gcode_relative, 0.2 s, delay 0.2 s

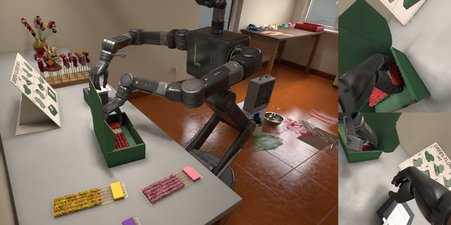R 515 -324 902, 0 0 -100, 94 35 0, 21, tips 15 29 124, 21 65 125, 4 65 125, -13 66 121, -27 68 109. L 584 -93 809, 5 21 -98, -97 24 0, 66, tips 15 -8 125, 21 -89 126, 4 -89 125, -12 -87 122, -27 -85 109. Base. Camera 1010 791 1439, -57 -65 -50, -77 64 6

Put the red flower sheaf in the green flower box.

T1 G91 G1 X0.0 Y0.0 Z0.0 A0.0 B0.0 C0.0 S21.6
T2 G91 G1 X-0.5 Y-0.1 Z-5.2 A-0.1 B0.1 C0.0 S51.0
T2 M100 (thumb) -0.3 4.6 0.6
T2 M100 (index) 0.2 -2.9 0.0
T2 M100 (middle) -0.4 -2.1 0.2
